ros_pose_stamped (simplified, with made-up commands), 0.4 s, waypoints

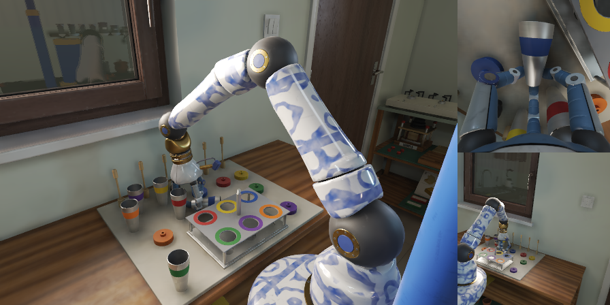R 529 35 30, -11 -14 -98, -37 93 -9, 24, tips 0 -23 146, 17 13 145, -13 8 143. Base. Camera -76 410 522, 69 -59 -42, -65 -76 0
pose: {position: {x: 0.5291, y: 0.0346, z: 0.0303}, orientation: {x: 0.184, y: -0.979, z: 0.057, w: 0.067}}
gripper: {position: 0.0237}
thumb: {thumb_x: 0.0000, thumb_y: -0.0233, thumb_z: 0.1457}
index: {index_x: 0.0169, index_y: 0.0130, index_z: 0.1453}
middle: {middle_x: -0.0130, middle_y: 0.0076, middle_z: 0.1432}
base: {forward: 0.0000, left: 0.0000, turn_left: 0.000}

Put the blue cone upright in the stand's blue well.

pose: {position: {x: 0.5294, y: 0.0348, z: 0.0723}, orientation: {x: 0.184, y: -0.979, z: 0.057, w: 0.067}}
gripper: {position: 0.0086}
thumb: {thumb_x: 0.0000, thumb_y: -0.0138, thumb_z: 0.1417}
index: {index_x: 0.0108, index_y: 0.0002, index_z: 0.1403}
middle: {middle_x: -0.0103, middle_y: 0.0055, middle_z: 0.1417}
